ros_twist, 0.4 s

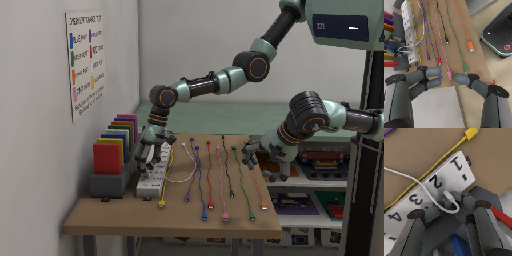R 652 -182 913, 28 10 -95, 81 51 30, 0, tips 0 -1 141, 12 13 147, -12 -3 143. L 445 125 998, 13 -61 -78, -61 57 -55, 22, tips 0 20 129, 12 -19 131, -12 -19 130. Base. Camera 995 999 1398, -37 -89 -27, -92 38 1

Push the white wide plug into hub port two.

right_twist: {linear: {x: 0.001, y: 0.001, z: 0.013}, angular: {x: 0.01, y: -0.01, z: 0.00}}
right_gripper: {position: 0.000}
right_thumb: {thumb_x: 0.000, thumb_y: 0.000, thumb_z: 0.000}
right_index: {index_x: 0.000, index_y: 0.000, index_z: 0.000}
right_middle: {middle_x: 0.000, middle_y: 0.000, middle_z: 0.000}
left_twist: {linear: {x: 0.000, y: 0.000, z: 0.000}, angular: {x: 0.00, y: 0.00, z: 0.00}}
left_gripper: {position: 0.021}
left_thumb: {thumb_x: 0.000, thumb_y: 0.000, thumb_z: 0.000}
left_index: {index_x: 0.000, index_y: 0.000, index_z: 0.000}
left_middle: {middle_x: 0.000, middle_y: 0.000, middle_z: 0.000}
cmd_vel: {linear: {x: 0.000, y: 0.000}, angular: {z: 0.000}}
